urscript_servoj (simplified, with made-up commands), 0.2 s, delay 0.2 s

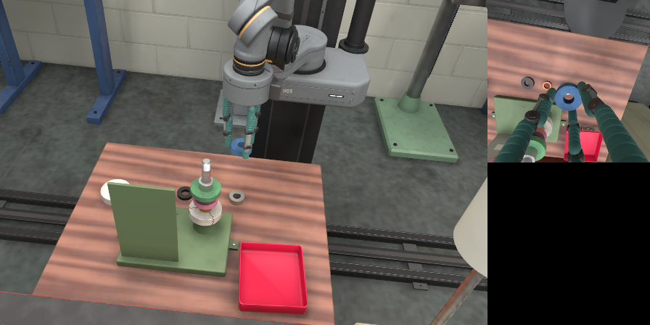R joints 31 -16 -4 142 -13 49 -79, 385 -131 874, 0 0 -100, -78 63 0, 46. Torso joints 654. Base. Camera 1136 -118 1499, -74 0 -67, -7 99 8
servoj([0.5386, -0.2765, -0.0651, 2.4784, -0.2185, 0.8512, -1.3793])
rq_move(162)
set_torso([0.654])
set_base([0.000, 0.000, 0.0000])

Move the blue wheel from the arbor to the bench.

servoj([0.5699, -0.3329, -0.0230, 2.5619, -0.1730, 0.6986, -1.3150])
rq_move(177)
